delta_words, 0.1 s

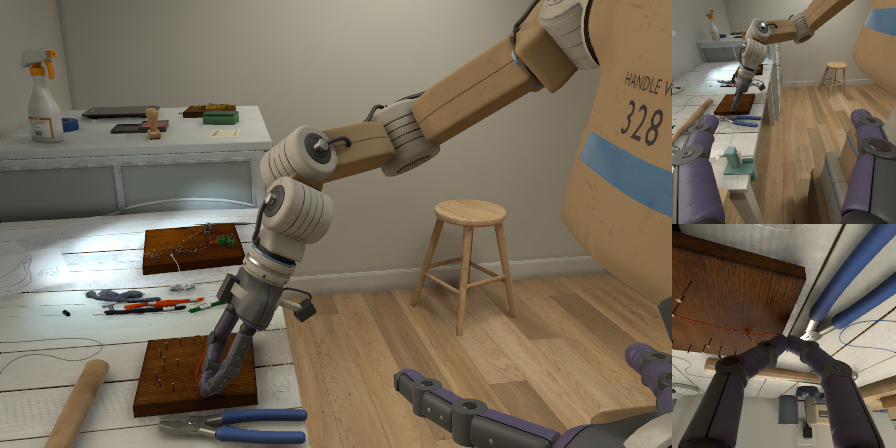R -156 418 630, -46 86 -20, 39 0 -92, 0, tips 0 -4 147, 0 7 148. L 117 199 308, -17 17 97, 98 -1 17, 126, tips 0 75 146, 0 -74 147. Camera 1210, 0 32 95, 100 0 0

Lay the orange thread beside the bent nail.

R right 13 away 19 tipaway 0t500515492i500476488 L right 0 tipaway 0
